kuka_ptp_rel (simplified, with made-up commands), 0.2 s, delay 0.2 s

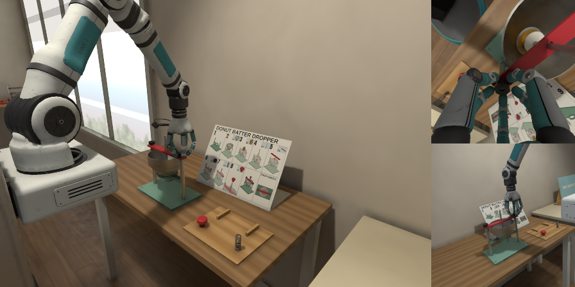R joints -15 29 111 0 40 22, 540 128 228, 0 0 -100, 99 -13 0, 35, tips 0 -26 147, 24 -8 146, 15 21 147, -15 20 146, -24 -8 147. Torso joints 786. Base. Camera -89 -682 609, 68 66 -32, 70 -72 -1

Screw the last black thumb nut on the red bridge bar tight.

PTP_REL {A1 0.04, A2 0.04, A3 -0.17, A4 0.04, A5 0.24, A6 -22.49}
GRIP(34.8)
